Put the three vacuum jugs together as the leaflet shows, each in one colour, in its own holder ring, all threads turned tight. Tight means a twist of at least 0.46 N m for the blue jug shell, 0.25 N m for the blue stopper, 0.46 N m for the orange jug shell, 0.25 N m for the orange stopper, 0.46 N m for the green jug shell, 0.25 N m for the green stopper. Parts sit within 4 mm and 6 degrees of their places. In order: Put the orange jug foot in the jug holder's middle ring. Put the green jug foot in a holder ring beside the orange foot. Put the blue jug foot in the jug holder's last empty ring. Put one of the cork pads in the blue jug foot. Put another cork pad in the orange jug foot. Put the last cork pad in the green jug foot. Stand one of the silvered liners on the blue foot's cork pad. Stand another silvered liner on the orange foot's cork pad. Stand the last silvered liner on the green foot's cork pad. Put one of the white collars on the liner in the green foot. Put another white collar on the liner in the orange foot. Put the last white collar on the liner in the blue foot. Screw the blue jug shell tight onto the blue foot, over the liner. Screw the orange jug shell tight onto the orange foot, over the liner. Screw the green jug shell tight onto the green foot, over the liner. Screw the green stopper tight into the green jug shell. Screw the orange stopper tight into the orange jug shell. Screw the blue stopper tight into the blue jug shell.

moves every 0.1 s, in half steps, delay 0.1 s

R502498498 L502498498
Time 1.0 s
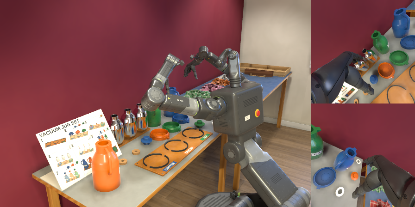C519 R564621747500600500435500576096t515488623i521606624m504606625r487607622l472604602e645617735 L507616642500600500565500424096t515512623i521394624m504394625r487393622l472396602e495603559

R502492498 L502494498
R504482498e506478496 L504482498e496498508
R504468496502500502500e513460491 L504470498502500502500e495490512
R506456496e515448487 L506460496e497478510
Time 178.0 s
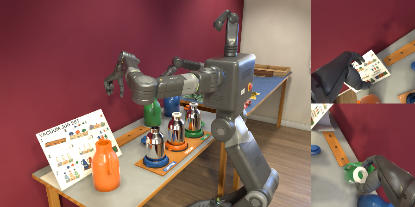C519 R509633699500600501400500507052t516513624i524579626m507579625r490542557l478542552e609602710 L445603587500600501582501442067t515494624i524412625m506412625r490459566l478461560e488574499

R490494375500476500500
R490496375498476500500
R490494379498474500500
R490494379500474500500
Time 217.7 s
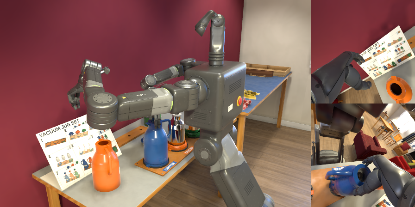C519 R497641576500600499521499402092t515493624i524601626m506600625r490540566l478539559e548582646 L415603533500600501581501441067t515494624i524412625m506412625r490459566l478461560e458574445

R502498502
hold
Rt500506500i500496500m500495500
hold
Rt500506500i500496499m500495500
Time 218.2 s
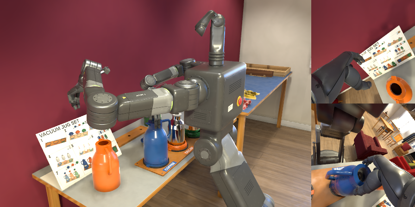C519 R497641576500600499521499402086t515496624i523598626m506598625r490540566l478539559e548582646 L415603533500600501581501441067t515494624i524412625m506412625r490459566l478461560e458574445

Rt500506500i500497499m500495500
Rt500506500i500496500m500495500
Rt500506500i500494500m500495500
Rt500501500i500494500m500495500
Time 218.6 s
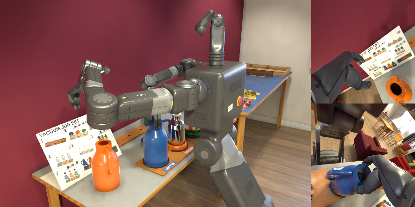C519 R497641576500600499521499402075t515503624i523593625m506591625r490540566l478539559e548582646 L415603533500600501581501441067t515494624i524412625m506412625r490459566l478461560e458574445

Ri500495500m500495500
Ri500494500m501500500
Rt500510501i500496501m500497500
Rt501529498i499489500m500489499r500500498l501501498
Rt503544492i499481498m499480496r500500497
R504500500500512500500t503548489i499477497m500478495l501501497e506490504
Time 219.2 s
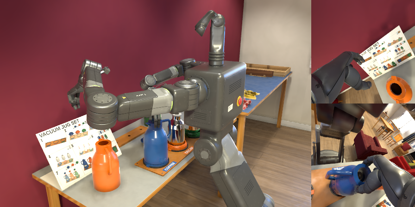C519 R497641576500600499521499402068t515505624i523587626m506589625r490541565l479539558e548582646 L415603533500600501581501441067t515494624i524412625m506412625r490459566l478461560e458574445

R504500498500534500500t504547489i498476497m500477495r500500497
R504502498502560500500r500500497l500500498
R502502500502586500500l500500498e550466529
R502502500500590502500t506547489r500500497l500500498e539442520
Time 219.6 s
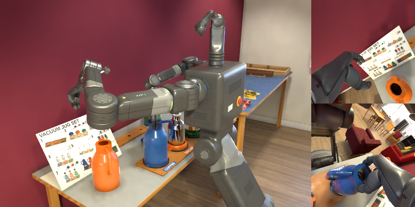C519 R497642576500600501491501400067t513506624i524587625m506588625r490540561l479540555e552579649 L415603533500600501581501441067t515494624i524412625m506412625r490459566l478461560e458574445

R502502500498576502500
R502502500500564500500r500501497l500501498
R502502500500560500500e500444494
R504502500500558500500
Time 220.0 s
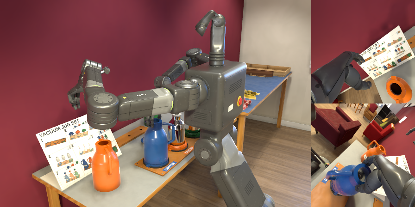C519 R497642576500600500442500418067t514506625i524587625m506588625r490541558l478540553e558568652 L415603533500600501581501441067t515494624i524412625m506412625r490459566l478461560e458574445

R504502500500558500500t506547489r500501498l500501499
R504502500500560500500
R504502502500564500500
R504502502502582500500e478556495 Le500500500
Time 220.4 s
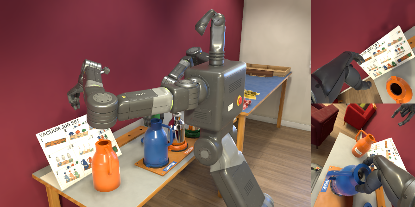C519 R497642576500600499414500449067t513506625i524587625m506588625r490542556l478541551e559567652 L415604533500600501581501441067t515494624i524412625m506412625r490459566l478461560e458573444

R504502500502600500500
R502502500502608500500e426548461
R502502500502608500500t507546489r500501499
R504502500502608500500e408540432
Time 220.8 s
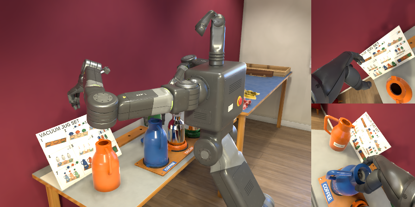C519 R497642576500600499401500515067t514506625i524587625m506588625r490542556l478541551e551577648 L415603533500600501581501441067t515494624i524412625m506412625r490459566l478461560e458573444

R504502500502608500500e411530424
R504502500502606498500e413492416
R504500500502600498500e425456423
R506500500502578498500e446444438
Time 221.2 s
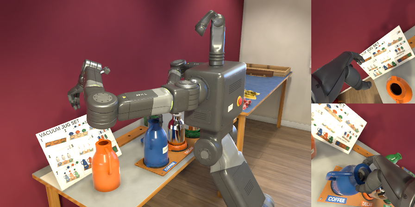C519 R496642576499600499438501578067t512506624i525587625m507589625r490543556l478541551e533581634 L415604533500600501581501441067t515494624i524412625m506412625r490459566l478461560e458573445

R506500502502554498500t512546489i496476497m498476496e467456456 Le500502502
R508500504502530498500t516546489
R508500504500514498500t519546489i495476497m497475495
R506500502
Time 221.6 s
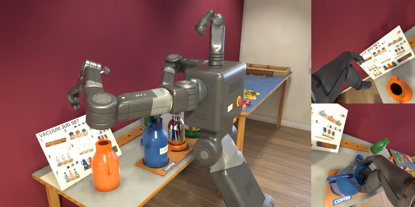C519 R496642576499600500464500593066t507507624i526587625m507589625r490543556l478541551e526572625 L415604532500600501581501441067t515494624i524412625m506412625r490459566l478461560e457573445

Rt519546488
R504500502500506500500t518545490m498477496
Rt509522499i497489500m499489499
Rt499500500i500500501m501500500
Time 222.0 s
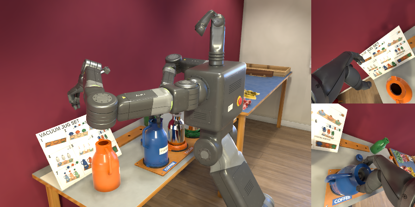C519 R497642576499600500464500593066t510507624i526587625m506589625r490543556l478541551e526572625 L415603533500600501581501441067t515494624i524412625m506412625r490459566l478461560e457573445

Rt500499500i500501500m501501500
Rt500499500i500501500m500502500
Rt500499500i500502500m500502500
Rt500498500i500503500m500504500
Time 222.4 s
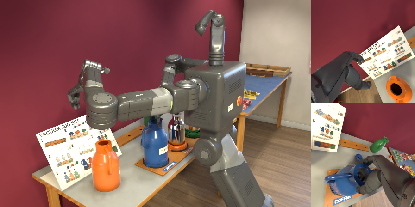C519 R497642576500600500466500594071t509504624i527589625m507591625r490543556l478541551e526573625 L415604533500600501581501441067t515494624i524412625m506412625r490459566l478461560e457574445

Rt502491499i498508500m500508500r500499502l500499503
Rt504488500i498512500m499513500r500498506
Rt504491500i498508500m499510500r500499504l501497504
Rm500504500r500499507l501499505
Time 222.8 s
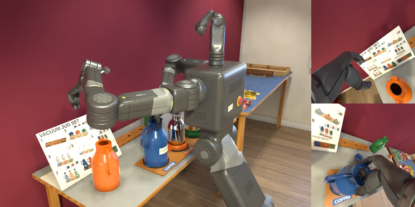C519 R497642576500600500467500594093t512493624i525601626m507602625r490541559l478540554e526573625 L415603533500600501581501441067t515494624i524412625m506412625r490459566l478461560e457573445

Rt502501500i499498500m500499500
Ri500502499m500497500r500499505
Ri500504498m500497500l500500502
Ri500506497
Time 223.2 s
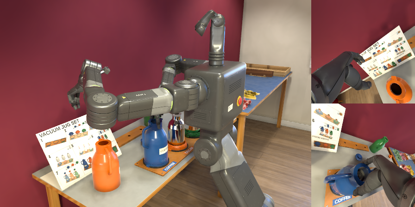C519 R497642576500600500467500594091t514493624i524597627m506601625r490540566l479539559e526573625 L415604533500600501581501441067t515494624i524412625m506412625r490459566l478461560e457573445

Ri500506497
R502494500i500506497e498490498 L504494500500502500500t500503500i499497500m500497500
R502478500i500504498e498462494 L504478500500508500500t500509500i499491500m500491500
R504458506500498500500i500503499e506442500 L506456500500518500500t500512500i500490500m500488500
R510436527500492500500e528434526 L514428499500536500500i500491500
